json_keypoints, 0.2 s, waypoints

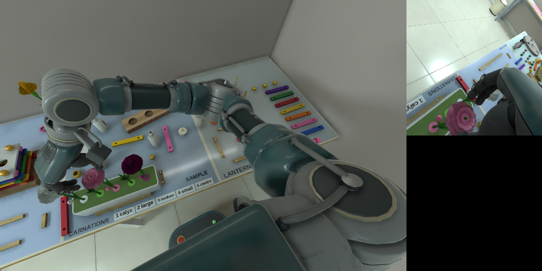R 341 179 217, 6 1 -100, -30 95 -1, 47, tips 15 13 125, 24 75 125, 6 75 126, -10 42 60, -21 40 55. Base. Head -26 60. Camera 113 -30 618, 45 -22 -87, -43 -90 0
{"arm": {"points": [334.4, 177.6, 336.3, 351.6, 146.9, 216.7, 331.2, 211.0, 216.3], "thumb": [14.8, 12.9, 124.6], "index": [24.0, 75.2, 125.2], "middle": [6.0, 75.3, 125.7], "ring": [-9.8, 41.7, 60.4], "little": [-21.4, 39.6, 55.2]}, "base": [0.0, 0.0, 0.000], "head": [-0.450, 1.051]}

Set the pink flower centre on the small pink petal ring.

{"arm": {"points": [335.4, 176.4, 348.4, 353.2, 144.1, 228.8, 331.7, 211.6, 228.4], "thumb": [14.8, 13.7, 124.1], "index": [24.0, 78.9, 125.1], "middle": [6.0, 80.2, 125.2], "ring": [-9.8, 41.8, 61.5], "little": [-21.3, 39.1, 58.0]}, "base": [0.1, -0.3, 0.000]}
